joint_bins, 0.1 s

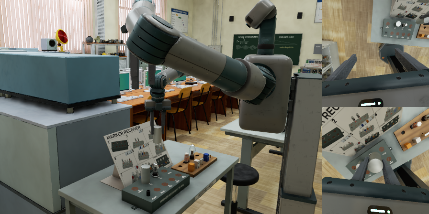R joints 93 23 -101 108 -91 80 -38, 542 -50 283, 0 -1 -100, -83 -55 1, 43. L joints 121 57 -87 118 119 -106 66, 454 301 579, 0 0 -100, 0 -100 0, 128. Torso joints 857. Base. Camera 28 1200 709, 36 -91 -21, -93 -37 2

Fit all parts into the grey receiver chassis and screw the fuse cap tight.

122 123 125 124 122 125 132 62 128 128 128 128 128 128 128 255 128 128 128 128
